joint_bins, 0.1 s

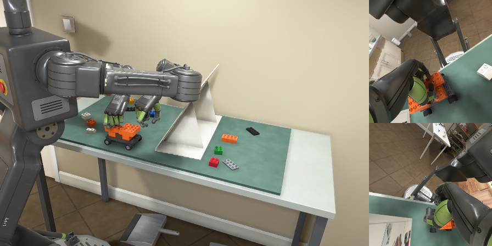R joints 82 36 -94 96 114 -101 -120, 361 -165 138, 0 0 -100, -100 -3 0, 11, tips 18 29 106, 17 66 108, 7 44 74, -10 40 66, -22 39 59. L joints 63 18 -81 95 101 -88 -84, 311 -1 84, 0 1 -100, 93 37 0, 8, tips 18 -31 105, 18 -63 106, 7 -45 63, -10 -43 56, -22 -42 50. Torso joints 458. Base. Camera -324 -979 693, 65 61 -45, 69 -72 4

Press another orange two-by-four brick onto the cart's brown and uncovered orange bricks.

128 128 128 128 128 128 128 29 128 128 128 128 128 128 128 128 128 128 128 128 128 128 128 127 128 128 127 127 128 127 0 128 128 128 128 128 128 128 128 128 128 128 128 128 128 128 128 128 128 128
